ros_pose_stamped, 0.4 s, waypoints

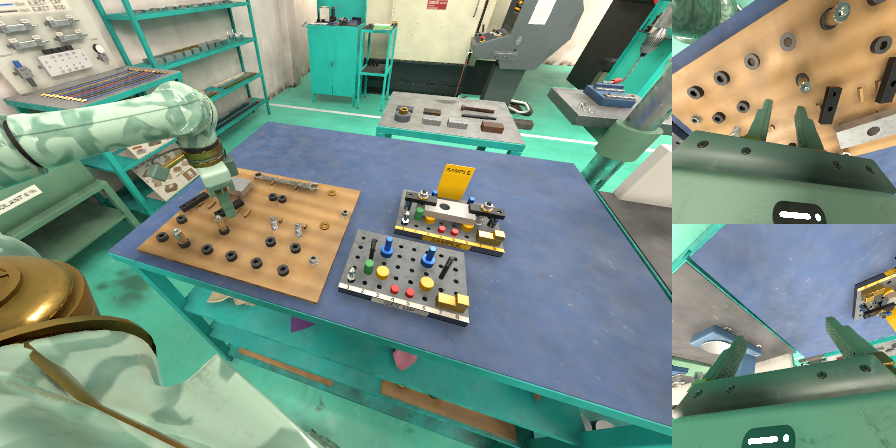R 532 -305 1060, 48 1 -87, 0 100 1, 110. L 373 473 960, 0 -1 -100, 39 92 -1, 32. Base. Camera 155 44 1324, 59 38 -71, 54 -84 0
right_pose: {position: {x: 0.5324, y: -0.3046, z: 1.0596}, orientation: {x: 0.001, y: 0.968, z: 0.003, w: 0.250}}
right_gripper: {position: 0.1100}
left_pose: {position: {x: 0.3726, y: 0.4729, z: 0.9601}, orientation: {x: 0.199, y: 0.980, z: -0.004, w: 0.002}}
left_gripper: {position: 0.0322}
base: {forward: 0.0000, left: 0.0000, turn_left: 0.000}

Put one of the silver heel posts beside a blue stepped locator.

right_pose: {position: {x: 0.5329, y: -0.3050, z: 1.0593}, orientation: {x: 0.001, y: 0.968, z: 0.003, w: 0.250}}
left_pose: {position: {x: 0.3581, y: 0.5080, z: 0.9457}, orientation: {x: 0.194, y: 0.981, z: -0.001, w: 0.000}}
base: {forward: -0.0001, left: 0.0000, turn_left: 0.000}
